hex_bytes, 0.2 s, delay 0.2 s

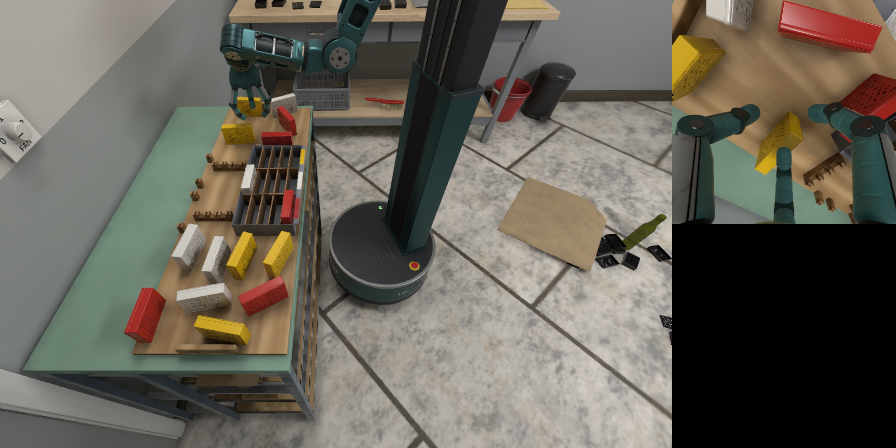R -274 553 906, 0 100 0, 23 0 -97, 58, tips 0 -38 152, 32 19 152, -32 19 152. Base. Camera 1505, -1 78 62, 100 1 0

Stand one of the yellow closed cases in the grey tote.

75C6128217FD7F89709B6800800800800800800800800800800800800
